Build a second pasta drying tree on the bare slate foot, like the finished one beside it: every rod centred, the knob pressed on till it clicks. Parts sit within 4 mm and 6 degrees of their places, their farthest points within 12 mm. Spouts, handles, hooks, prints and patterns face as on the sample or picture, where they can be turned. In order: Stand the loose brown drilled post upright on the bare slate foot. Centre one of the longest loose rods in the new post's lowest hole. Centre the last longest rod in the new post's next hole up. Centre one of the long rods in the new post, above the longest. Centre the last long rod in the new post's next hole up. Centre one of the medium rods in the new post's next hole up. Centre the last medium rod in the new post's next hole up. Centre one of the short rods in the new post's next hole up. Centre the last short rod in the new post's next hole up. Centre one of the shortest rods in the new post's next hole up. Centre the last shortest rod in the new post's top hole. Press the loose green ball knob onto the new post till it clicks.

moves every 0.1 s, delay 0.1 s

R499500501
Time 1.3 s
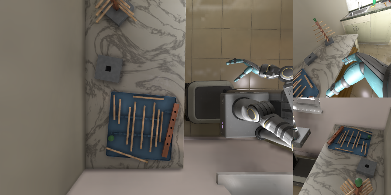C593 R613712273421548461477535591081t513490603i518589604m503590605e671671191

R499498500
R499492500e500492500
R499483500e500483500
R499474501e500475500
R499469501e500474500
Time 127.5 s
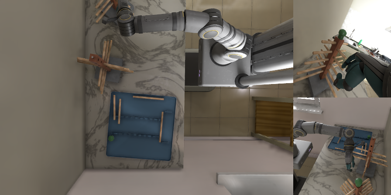C593 R474703346469593520518485597010t515523590i514555591m506537562e565664312

R521515455499486497500
R525518447499483496500
R527519443500481496500
R528520441500481496500
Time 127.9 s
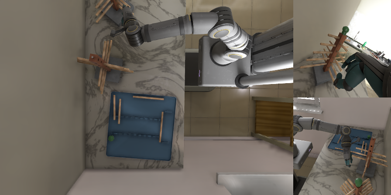C593 R479707333469594516503485599010t515523590i514555591m506537562e572656310

R528520440500481495500
R528521440500481495500
R527521440500480495500
R527521441500481495500
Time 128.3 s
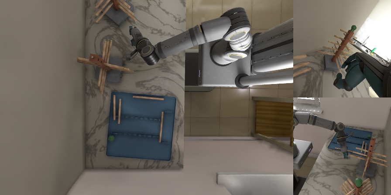C593 R489714312471595509480485597010t515523590i514555591m506537562e581649306

R527521441500481495500
R527521441500481495500
R527521441501481496500
R527522441501481496500
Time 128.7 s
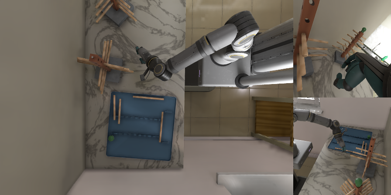C593 R498722291475597503457486589010t515523590i514555591m506537562e585647302

R526523441502480496500
R526523441502480496500
R526523441502481496500
R526523441502481496500
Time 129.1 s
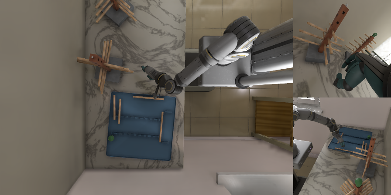C593 R508730270479598500437486576010t515523590i514555591m506537562e585647298

R526524441502481497500
R526525441502481497500
R526526442502481497500
R525527442503480497500
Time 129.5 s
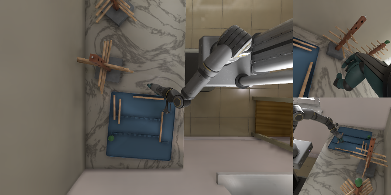C593 R517738249483598499421487559010t515523590i514555591m506537562e580651291

R525528443503480497500
R524530443503480498500
R523533445503481498500
R522535448503481498500
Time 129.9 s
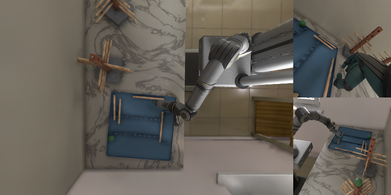C593 R525748228487599499408488538010t515523590i514555591m506537562e575658281

R518535455503483498500
R514533464502485499500
R509529476501488499500
R505524485501491500500
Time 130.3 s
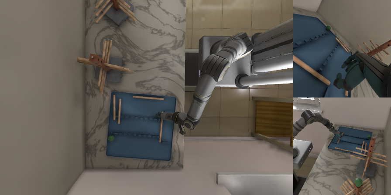C593 R532760211489599501402489518010t515523590i514555591m506537562e572668271

R502518493501494500500
R501513496500496500500
R500507499
hold
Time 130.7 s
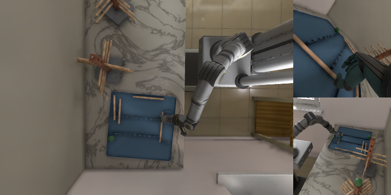C593 R534768207489599501401489509010t515523590i514555591m506537562e571673267

hold
hold
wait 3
R499498501
hold
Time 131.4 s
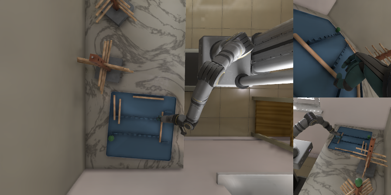C593 R533769207489599501401489508010t515523590i514555591m506537562e570674267

hold
hold
R498509502
R497519503
R496524504
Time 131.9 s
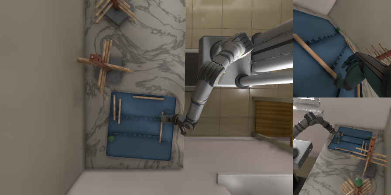C593 R533769207489599501401489509010t515523590i514555591m506537562e570674267

R497522503
R498514502
R499507501
hold
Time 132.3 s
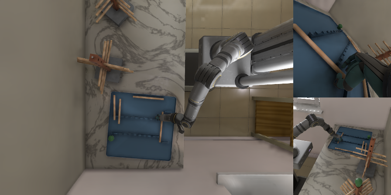C593 R532776208489599501401489509010t515523590i514555591m506537562e569679265

hold
hold
Rt500504500i501495500
hold
hold
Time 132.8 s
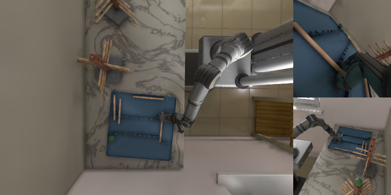C593 R532777208489599501401489509007t515525590i515553591m506537562e569679265

Rt500502500i500495500
Rt500502500i500495500
Rt500498500i500499500
Rt500504497i501495496m500500499
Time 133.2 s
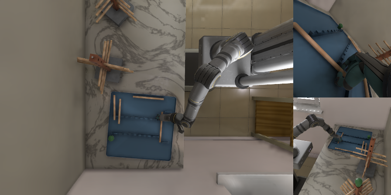C593 R532777208489599501401489509003t515527590i515549592m506537562e569679265

Rt501512493i502489492m500500497
Rt502517490i503485489
Rt502515492i502486491m500500497
R500493500t501516492i499485491m500500497
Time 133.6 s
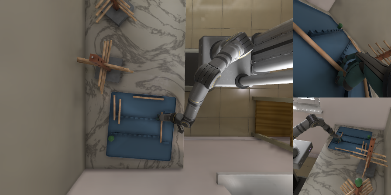C593 R532777208489599501401489509000t515529588i518547590m506537560e569679265

R500483501t502516492
R498469503500500501500i503484490m500500497
R497457507i503484489
R494448513500501503500
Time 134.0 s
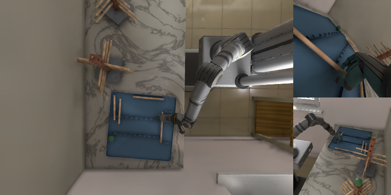C593 R532771208488599501401488509000t514529589i516547591m506537556e570676266

R490445522501501505500t503516491m500500498
R485446531501501506500
R482449538501501506500
R480452543500501506500m500501498
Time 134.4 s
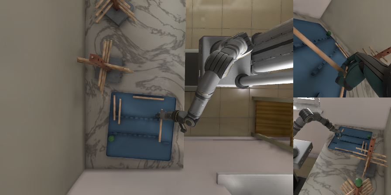C593 R528752216483599501402483509000t514529589i516547591m506537554e574663274

R479455545501502506500
R478457547501502506500
R477460548501502506500
R475463550501501506500
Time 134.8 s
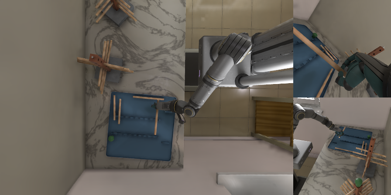C593 R521736231476597502404476511001t514529589i516547591m506538552e582651286

R475465551501501507500
R474467553501501507500
R474469554501502507500
R473471555501502506500
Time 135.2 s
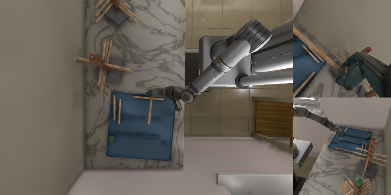C593 R512724249468595504406468512001t514529589i516547591m506538552e593644295

R473474556501502506500
R472476556500501506500
R472479556500501506500
R471481557501501507500
